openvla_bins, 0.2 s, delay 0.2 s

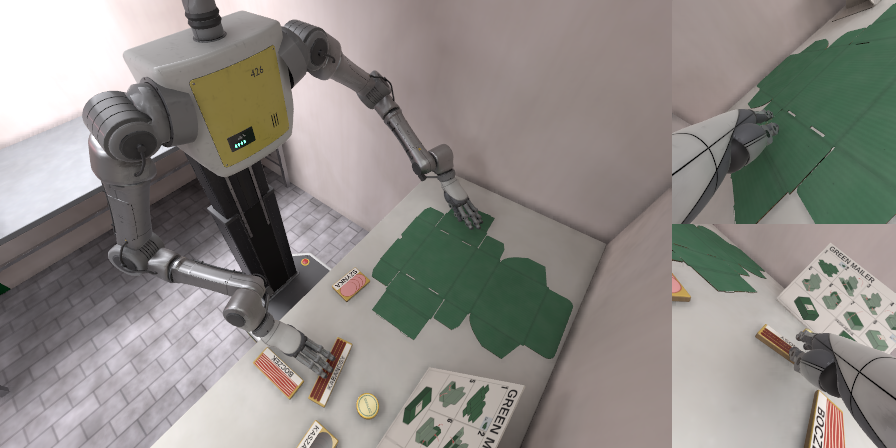R -102 368 888, 18 68 71, 87 23 -43, 37, tips 30 104 101, 29 155 105, 2 160 116, -19 156 106. L 440 -35 1177, 8 68 73, -58 -56 59, 38, tips 31 -105 101, 28 -152 108, 5 -166 110, -19 -156 106. Base. Camera 1723, -5 -64 -77

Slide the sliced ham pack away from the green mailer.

136 102 149 128 128 128 97 128 128 128 128 128 128 128 128 128 128 128 128 128 128 128 128 128 128 94 128 128 128 128 128 128 128 128 128 128 128 128 128 128 128
